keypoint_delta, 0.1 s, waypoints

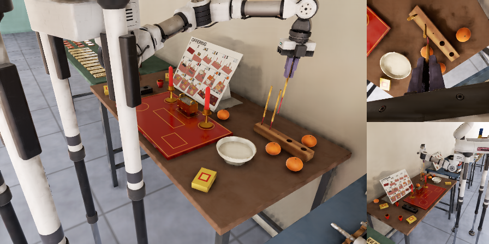R 382 343 942, -6 100 1, 100 6 6, 6. Base. Camera 631, 0 50 87, 100 -1 0

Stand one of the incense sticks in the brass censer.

R460452523502500502491500501 B500500500
